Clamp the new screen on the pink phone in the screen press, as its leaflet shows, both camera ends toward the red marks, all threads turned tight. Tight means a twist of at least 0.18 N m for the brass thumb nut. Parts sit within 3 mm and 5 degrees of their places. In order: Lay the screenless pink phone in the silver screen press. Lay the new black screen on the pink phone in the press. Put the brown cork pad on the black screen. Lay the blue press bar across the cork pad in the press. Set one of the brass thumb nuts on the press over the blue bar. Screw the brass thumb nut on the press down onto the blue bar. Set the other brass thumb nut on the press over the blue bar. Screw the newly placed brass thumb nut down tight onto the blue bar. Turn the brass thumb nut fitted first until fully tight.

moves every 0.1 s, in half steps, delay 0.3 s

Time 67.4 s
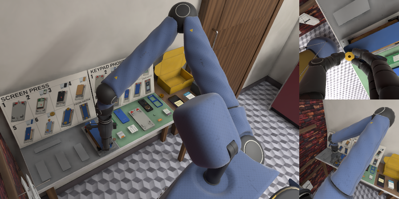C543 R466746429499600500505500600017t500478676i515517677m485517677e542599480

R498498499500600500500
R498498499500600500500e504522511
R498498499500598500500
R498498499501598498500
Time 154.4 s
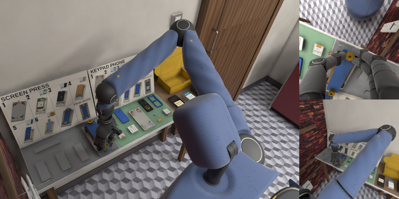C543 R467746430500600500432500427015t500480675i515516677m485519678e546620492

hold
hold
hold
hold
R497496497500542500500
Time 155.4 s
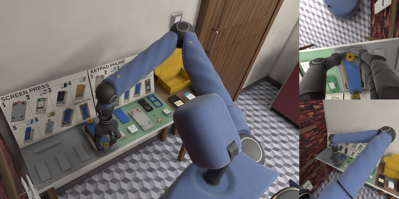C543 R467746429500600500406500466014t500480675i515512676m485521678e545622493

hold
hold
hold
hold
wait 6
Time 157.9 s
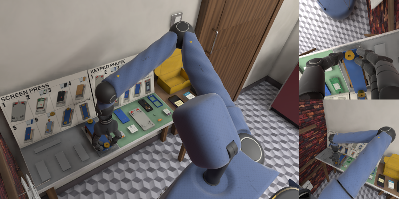C543 R466746430500600500405500469035t500472677i515531678m485528678e546623493

R500474497t500498500i500501500m500501500e508468491
R497470497502498504500t500490500i500509500m500509500e514464491
R495464496505494510500t500482500i500518500m500518500e520472496
R493460499508490515500t500476500i500524500m500525500
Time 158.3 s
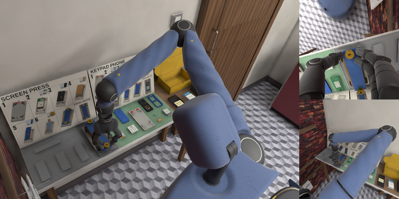C543 R467742430499600500405499469034t500471677i515528678m485528678e547618492

R490462499511486521500t500480500i500520500m500520500
R489462498514484523500
R489460498516482524500
R487460497519482524500
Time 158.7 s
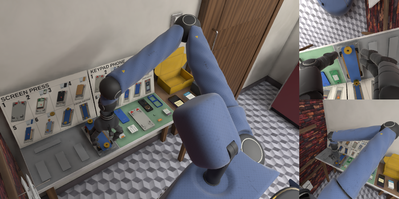C543 R465735430489599505408491463079t500448677i515550679m485550679e552612491

R487460497519484524500e525482498
R489464498517484523500e527482497
R490466499516486522500
R490468499515488519500
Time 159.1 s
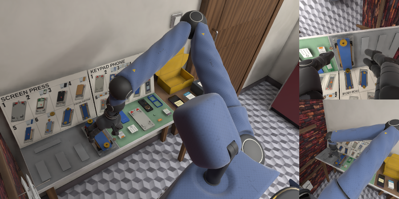C543 R462727430470594514416481450089t500443677i515555678m485555678e556607490

R491474498514490515500
R493480496511492512500
R495486496506496508500
R497492497505498504500
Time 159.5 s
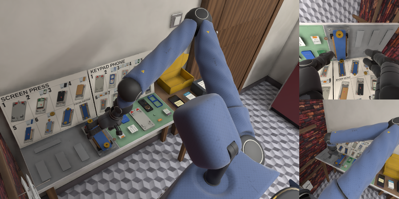C543 R459720431456588521424476440089t500443677i515555678m485555678e560604490

hold
R500498497
hold
hold
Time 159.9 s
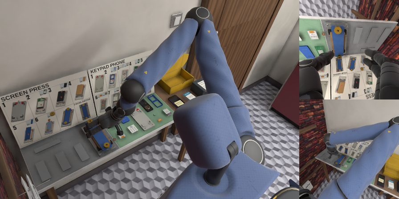C543 R459719431452585523426475437089t500443677i515555678m485555678e560603489

hold
hold
R500500497
hold
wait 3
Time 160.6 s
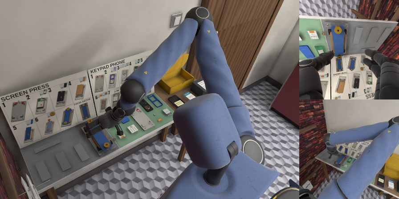C543 R459719431453585523426475438089t500443677i515555678m485555678e560604489

hold
hold
hold
hold
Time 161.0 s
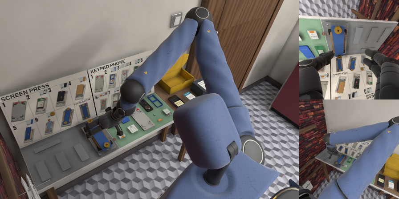C543 R459719431453585523426475438089t500443677i515555678m485555678e560604489

hold
hold
hold
hold
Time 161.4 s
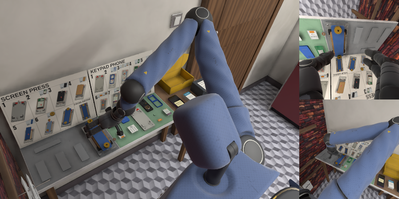C543 R459719431453585523426475438089t500443677i515555678m485555678e560604489

done
